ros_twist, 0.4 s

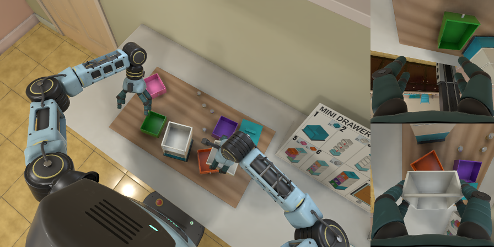R 399 -78 1017, 9 11 -99, 99 14 10, 90, tips 19 -52 132, 19 53 132, -19 53 132, -19 -53 132. L 407 318 995, -51 -15 -85, 26 -96 1, 98, tips 19 57 131, 19 -57 131, -19 -56 131, -19 56 131. Base. Camera 160 -69 1855, 31 19 -93, 50 -86 0

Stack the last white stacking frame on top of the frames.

right_twist: {linear: {x: -0.011, y: 0.057, z: 0.048}, angular: {x: -0.09, y: -0.31, z: 0.67}}
right_gripper: {position: 0.075}
right_thumb: {thumb_x: 0.000, thumb_y: 0.000, thumb_z: 0.000}
right_index: {index_x: 0.000, index_y: 0.000, index_z: 0.000}
right_middle: {middle_x: 0.000, middle_y: 0.000, middle_z: 0.000}
right_ring: {ring_x: 0.000, ring_y: 0.000, ring_z: 0.000}
left_twist: {linear: {x: 0.000, y: 0.000, z: 0.000}, angular: {x: 0.00, y: 0.00, z: 0.00}}
left_gripper: {position: 0.097}
left_thumb: {thumb_x: 0.000, thumb_y: 0.000, thumb_z: 0.000}
left_index: {index_x: 0.000, index_y: 0.000, index_z: 0.000}
left_middle: {middle_x: 0.000, middle_y: 0.000, middle_z: 0.000}
left_ring: {ring_x: 0.000, ring_y: 0.000, ring_z: 0.000}
cmd_vel: {linear: {x: 0.000, y: 0.000}, angular: {z: 0.000}}
